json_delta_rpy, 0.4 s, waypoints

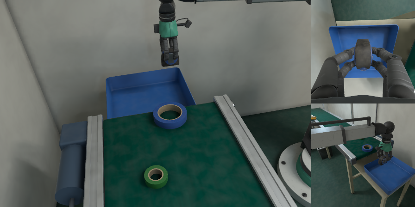R 453 -698 818, 0 0 -100, 71 71 0, 26, tips 18 -20 146, 18 21 146, -18 21 145, -18 -21 145. Camera 1265 -134 1353, -61 -49 -62, -58 81 -7

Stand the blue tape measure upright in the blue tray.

{"arm": {"position": {"x": 0.1, "y": -0.3, "z": -95.3}, "grip": 0.09, "thumb": {"thumb_x": 0.0, "thumb_y": 22.6, "thumb_z": -10.1}, "index": {"index_x": 0.0, "index_y": -33.0, "index_z": -16.3}, "middle": {"middle_x": 0.0, "middle_y": -32.9, "middle_z": -16.2}, "ring": {"ring_x": 0.0, "ring_y": 32.4, "ring_z": -16.1}}}
